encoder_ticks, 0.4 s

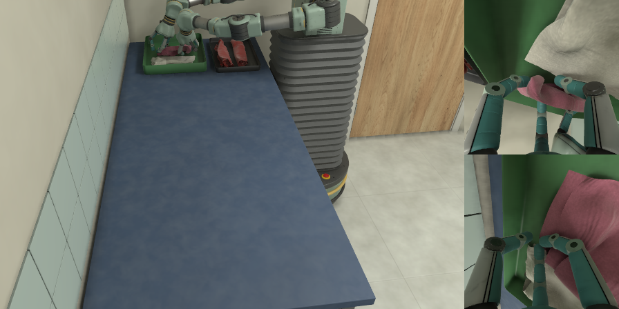R joints 85 11 -92 34 -117 69 22, 775 -159 34, 42 7 -90, -88 28 -39, 11, tips 0 -25 146, 8 0 142, -8 0 142. L joints 80 -3 -81 41 -99 76 71, 634 -139 47, 3 -57 -82, 58 68 -45, 46, tips 0 32 146, 25 -15 147, -27 -15 147. Torso joints 341. Base. Camera 660 1850 874, -10 -79 -61, -99 13 0
3011,2171,1005,2432,719,2838,2293,11,0,-25,146,8,0,142,-8,0,142,2959,2012,1129,2513,918,2908,2851,46,0,32,146,25,-15,147,-27,-15,147,341,0,0,2048

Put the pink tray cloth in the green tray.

3011,2171,1005,2433,719,2838,2293,0,0,-25,147,-3,-2,136,2,-2,137,2962,2021,1129,2530,917,2909,2861,43,0,29,147,25,-15,147,-26,-15,147,341,0,0,2048
